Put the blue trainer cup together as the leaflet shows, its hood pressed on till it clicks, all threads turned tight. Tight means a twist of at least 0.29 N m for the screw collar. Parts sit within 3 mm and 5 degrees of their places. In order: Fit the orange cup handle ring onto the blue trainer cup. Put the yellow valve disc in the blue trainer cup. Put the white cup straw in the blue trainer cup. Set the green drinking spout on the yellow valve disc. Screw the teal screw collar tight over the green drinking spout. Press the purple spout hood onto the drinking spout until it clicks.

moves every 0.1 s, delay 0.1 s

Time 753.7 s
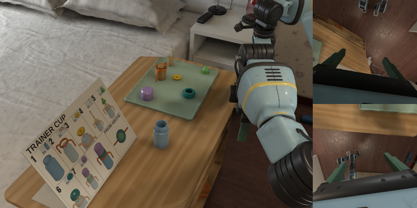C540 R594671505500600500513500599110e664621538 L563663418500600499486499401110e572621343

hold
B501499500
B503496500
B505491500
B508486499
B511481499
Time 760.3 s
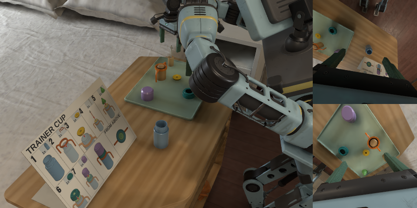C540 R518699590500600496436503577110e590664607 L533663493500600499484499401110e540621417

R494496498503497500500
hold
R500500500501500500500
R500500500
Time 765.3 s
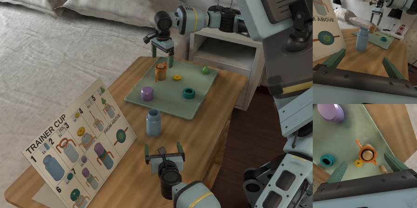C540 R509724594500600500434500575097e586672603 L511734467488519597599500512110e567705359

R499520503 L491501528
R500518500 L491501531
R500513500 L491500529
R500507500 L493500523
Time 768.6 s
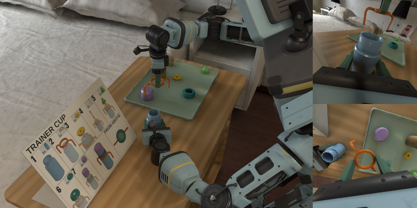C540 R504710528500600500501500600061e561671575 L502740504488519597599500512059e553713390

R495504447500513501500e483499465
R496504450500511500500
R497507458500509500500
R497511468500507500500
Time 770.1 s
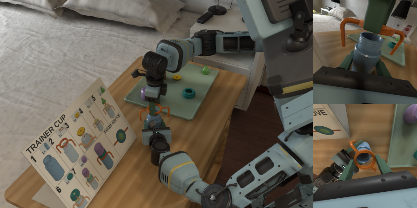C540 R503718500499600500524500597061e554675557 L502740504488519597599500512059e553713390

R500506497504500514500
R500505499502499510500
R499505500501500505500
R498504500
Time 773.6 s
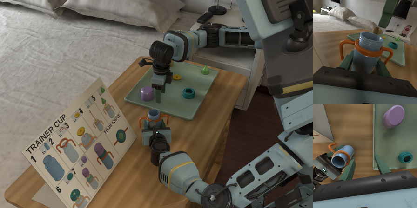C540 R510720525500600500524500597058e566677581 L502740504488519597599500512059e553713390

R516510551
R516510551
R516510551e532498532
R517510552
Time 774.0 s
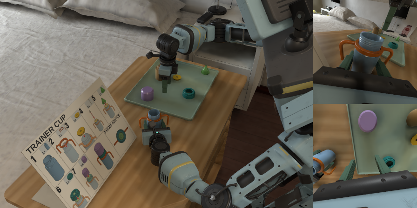C540 R516724547500600500524500597058e579678596 L502740504488519597599500512059e553713390

R517510552
R517510551
R516510550
R516509551
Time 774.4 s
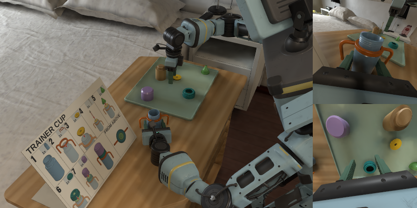C540 R523728569500600500523500597058e593677606 L502740504488519597599500512059e553713390

R516511550
R514515542e523496511
R510520532e518498507
R505520518
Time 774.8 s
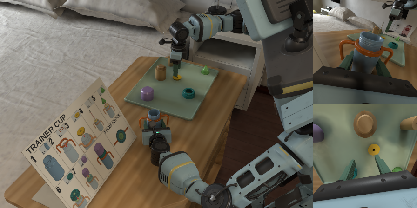C540 R529734589500600500524500597058e603676612 L502740504488519597599500512059e553713390

R503518508
R501510502
R500504501
hold
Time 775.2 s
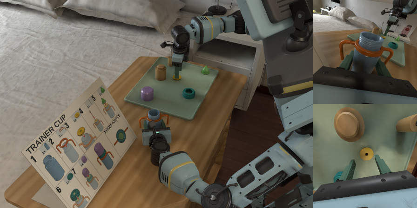C540 R530740592500600500523500597058e604678612 L502740504488519597599500512059e553713390

hold
hold
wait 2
R498507503
R497514506
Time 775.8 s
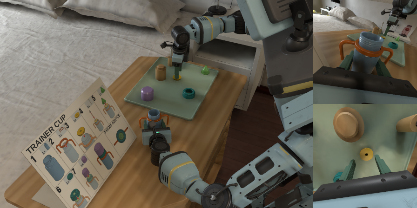C540 R530741593500600500524500597058e604678612 L502740504488519597599500512059e553713390

R498516505
R499514503
hold
R499503501
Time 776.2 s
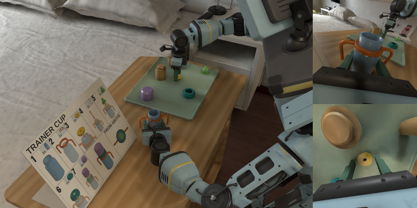C540 R529747594500600500524500597058e603680611 L502740504488519597599500512059e553713390

hold
R500500500500500500484
hold
hold
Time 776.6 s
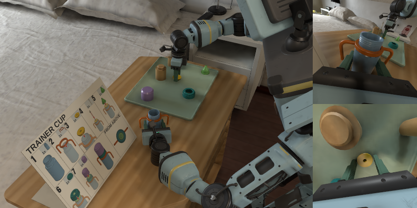C540 R529747594500600500524500597044e603680611 L502740504488519597599500512059e553713390

R500500500500500500497
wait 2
R499493499
R499485497
R496478488
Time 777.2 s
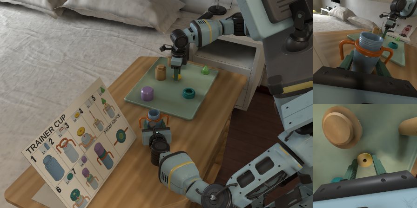C540 R529744594500600500524500597043e603679611 L502740504488519597599500512059e553713390

R493477477
R488481465
R486484457e476499490
R485486453e473499487
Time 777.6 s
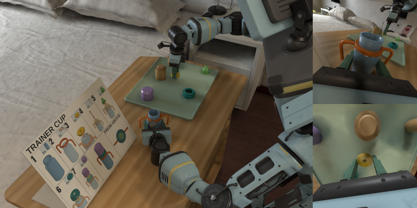C540 R525735580500600500524500597043e597678608 L502740504488519597599500512059e553713390

R485485452e471500484
R485485452e471501482
R485486452e470501480
R485486452e469500477
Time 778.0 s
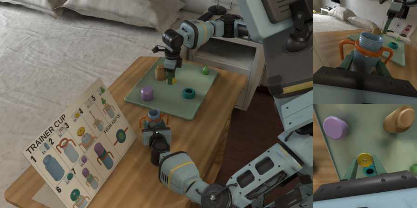C540 R519729559500600500524500597043e584678600 L502740504488519597599500512059e553713390

R485486452e470498475
R485485452
R485485453
R485486452
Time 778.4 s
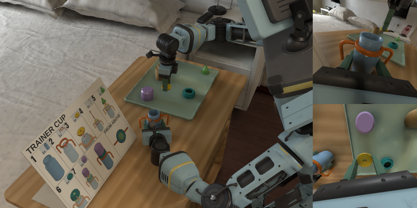C540 R513722539500600500524500597043e571677588 L502740504488519597599500512059e553713390

R485486453
R485485453
R485485452500500501500e475490463
R485486453e478488462
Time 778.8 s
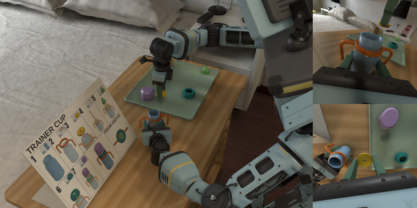C540 R507716518500600500524500597043e560675572 L502740504488519597599500512059e553713390

R486487455e480489460
R488489461e485491465
R491496470
R494503482
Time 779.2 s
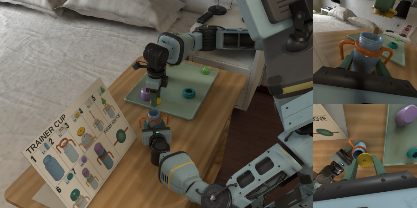C540 R503712501500600500524500597043e554671557 L502740504488519597599500512059e553713390

R496509492
R498508498
R500504499
hold
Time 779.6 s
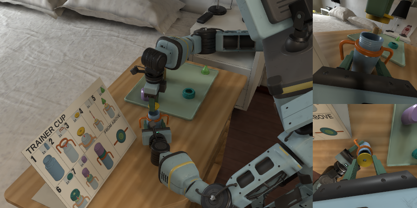C540 R502714499500600500524500597043e553672555 L502740504488519597599500512059e553713390

R500501500
hold
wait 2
R500505500502500506500
R499509499503500512500
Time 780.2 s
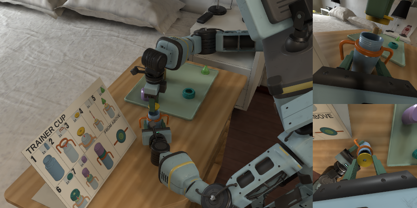C540 R502715499496600501524500597043e554673556 L502740504488519597599500512059e553713390

R500511499503500514500
R500509500503500512500
R500508500502500507500
R500506500
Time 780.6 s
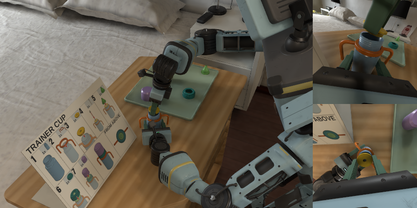C540 R502719498480598505524500597043e555676560 L502740504488519597599500512059e553713390

R501504500500500498500
R501502500499500496500
R500502499498500492500
R500503500497500489500
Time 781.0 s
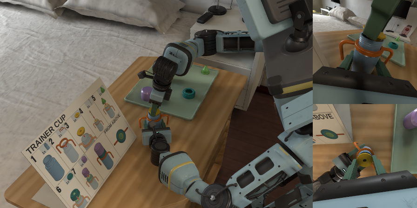C540 R502721498486599504524500597043e555676558 L502740504488519597599500512059e553713390

R499504500497500488500
R498504501497500490500
R498503500
hold
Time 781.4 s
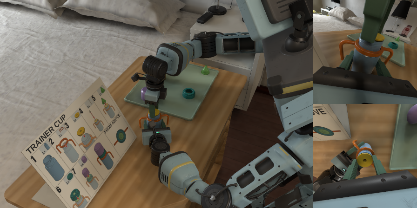C540 R502722499499600500524500597043e554676555 L502740504488519597599500512059e553713390

R500501500500500500500
hold
R500501500500500500512
hold
hold
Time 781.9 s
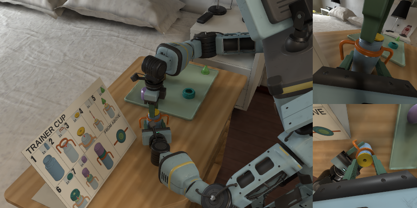C540 R502722498500600500523500597055e554677555 L502740504488519597599500512059e553713390

hold
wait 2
R500492501
R500484503
R501480510e500487509
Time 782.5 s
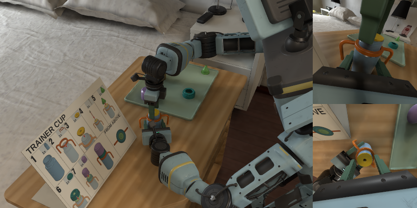C540 R502720499499600500524500597055e554675555 L502740504488519597599500512059e553713390

R504482521500500499470
R506487535
R508494545
R509499551
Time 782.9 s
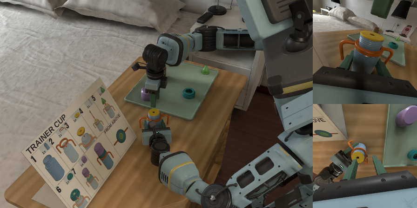C540 R503713510500600500524500597030e557673567 L502740504488519597599500512059e553713390

R510499552
R510498552e522497538
R510498552
R509498552
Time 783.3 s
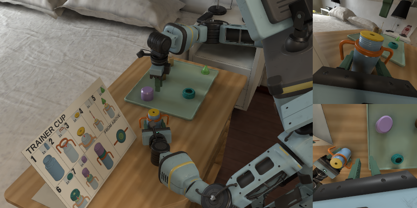C540 R507713532500600500524500597025e566672583 L502740504488519597599500512059e553713390

R509499552
R510498553
R510498552
R509498552e524494523
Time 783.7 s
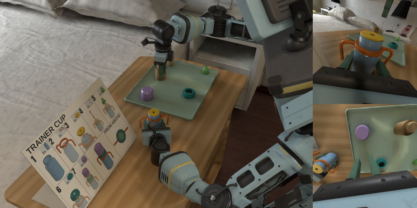C540 R511712555500600500523500597025e577672596 L502740504488519597599500512059e553713390

R509499552e524493521
R510498552
R510498552
R509498552
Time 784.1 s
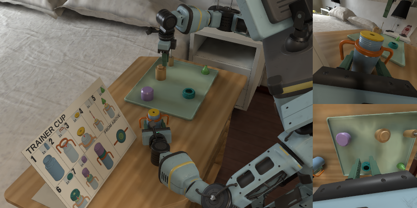C540 R514711578500600500523500597025e587670604 L502740504488519597599500512059e553713390

R509498552
R509498552
R510499552
R510499552e512494507
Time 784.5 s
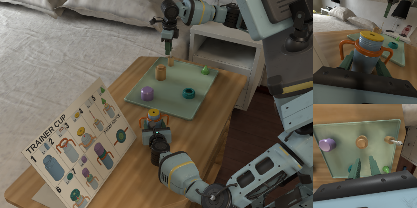C540 R518710600500600500523500597025e594668609 L502740504488519597599500512059e553713390

R509499551e510491506
R508500545e506496503
R507503535e503498502
R504508522e502500501
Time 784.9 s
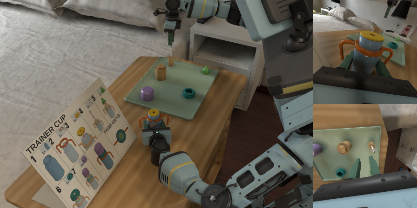C540 R521710621500600499523501597025e597666610 L502740504488519597599500512059e553713390

R501512510
R500509503
hold
hold
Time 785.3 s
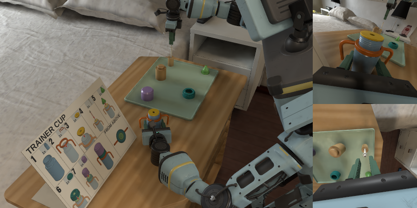C540 R522714625500600500523500597025e597667611 L502740504488519597599500512059e553713390

hold
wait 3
R499509500
R499516501
R499518501
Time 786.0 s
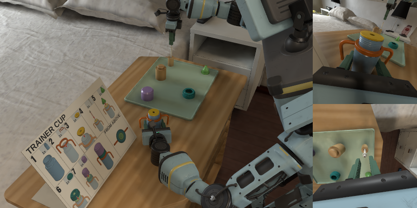C540 R522716625500600500523500597025e597668610 L502740504488519597599500512059e553713390

R499514500
R500509499
R500503500
hold
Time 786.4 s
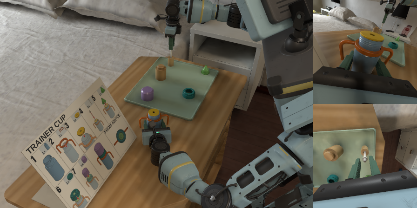C540 R522721625500600500523500597025e597670610 L502740504488519597599500512059e553713390

R500500500500500500474
hold
hold
hold
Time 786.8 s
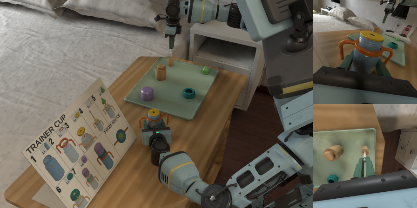C540 R522721625500600500523500597007e597670610 L502740504488519597599500512059e553713390

hold
hold
R499492500
R499482500
R499469500
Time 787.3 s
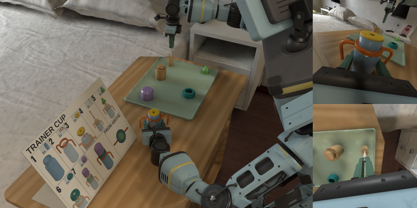C540 R521717625500600500523500597007e597669610 L502740504488519597599500512059e553713390

R500462500
R500459496
R498463491
R496473479
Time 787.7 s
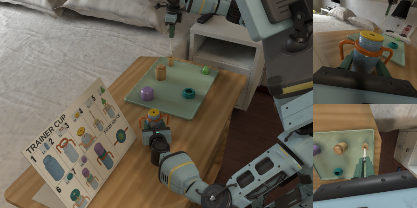C540 R521701623500600500523500597007e595663610 L502740504488519597599500512059e553713390

R493484466e497493498
R491491455e495496497
R490494449
R490496448
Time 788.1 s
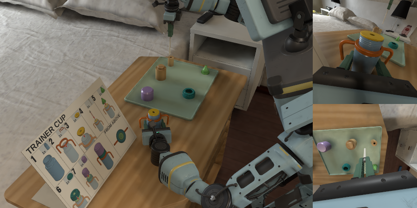C540 R518696605500600501523499597007e593662608 L502740504488519597599500512059e553713390

R490495448
R491494448e485494491
R490494448e483490489
R490494448e483486488
